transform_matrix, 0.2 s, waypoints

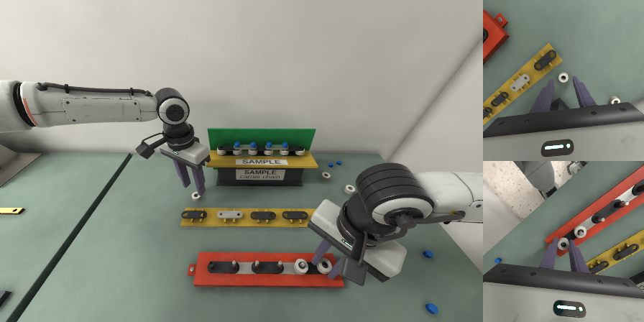R 308 -162 44, 0 0 -100, 64 77 0, 27. L 484 191 59, 0 0 -100, 41 91 0, 48. Base. Camera 153 9 484, 73 8 -68, 11 -99 0
right matrix: -0.771 0.636 -0.001 0.308 0.636 0.771 -0.003 -0.162 -0.001 -0.003 -1.000 0.044; gripper: 0.027
left matrix: -0.912 0.411 0.000 0.484 0.411 0.912 0.000 0.191 0.001 0.000 -1.000 0.059; gripper: 0.048
base: 0.000 0.000 0.000

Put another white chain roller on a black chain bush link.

right matrix: -0.771 0.637 0.000 0.308 0.637 0.771 -0.003 -0.162 -0.002 -0.002 -1.000 0.039; gripper: 0.015
